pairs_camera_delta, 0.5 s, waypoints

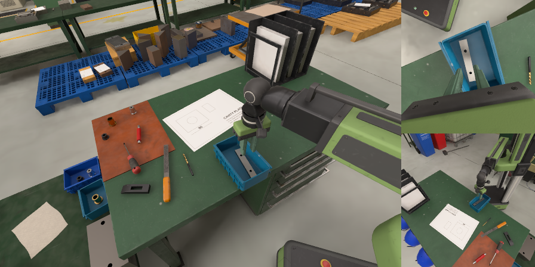R 174 59 709, 8 68 73, -94 29 -16, 29. Camera 678, -8 -68 -73

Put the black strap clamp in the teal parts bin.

position x=-181 y=+38 z=-15 rotation rx=-2.0 ry=-19.6 rz=-21.1 grip=+37
